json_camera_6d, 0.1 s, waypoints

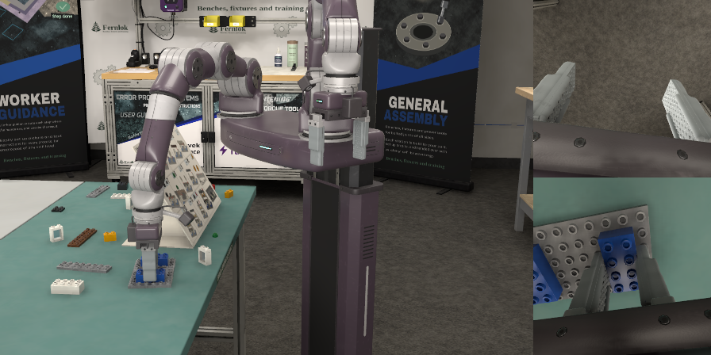R -261 214 1494, 0 97 24, 7 24 -97, 30. L 138 -42 1268, 0 97 24, 84 -13 53, 94. Base. Camera 1360, 0 -97 -25
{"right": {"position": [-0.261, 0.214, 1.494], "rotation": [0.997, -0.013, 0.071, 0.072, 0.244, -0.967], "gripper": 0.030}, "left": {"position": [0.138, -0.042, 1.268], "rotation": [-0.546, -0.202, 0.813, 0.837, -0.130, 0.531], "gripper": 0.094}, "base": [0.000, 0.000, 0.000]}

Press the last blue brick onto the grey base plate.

{"right": {"position": [-0.261, 0.216, 1.495], "rotation": [0.998, -0.014, 0.069, 0.070, 0.246, -0.967], "gripper": 0.054}, "left": {"position": [0.138, -0.042, 1.268], "rotation": [-0.545, -0.198, 0.815, 0.839, -0.130, 0.529], "gripper": 0.094}, "base": [0.000, -0.001, 0.001]}
